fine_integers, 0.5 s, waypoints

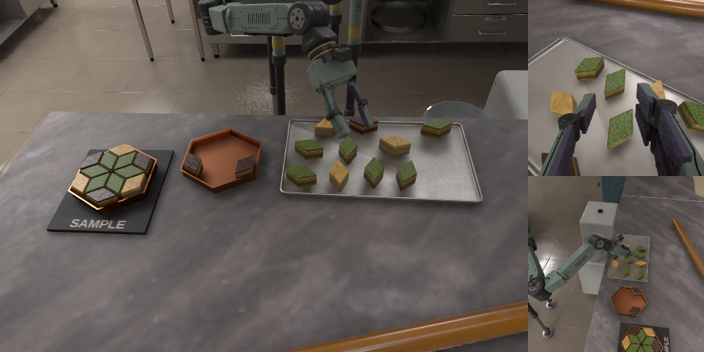R 832 -96 954, 76 23 -61, 29 -96 1, 47. Camera 1503 -343 1541, -69 5 -72, 15 99 -7
83177,-9573,95361,-26836,-4054,-13165,4714

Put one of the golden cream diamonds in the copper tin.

83274,-487,93900,-25457,-6911,-12355,4714
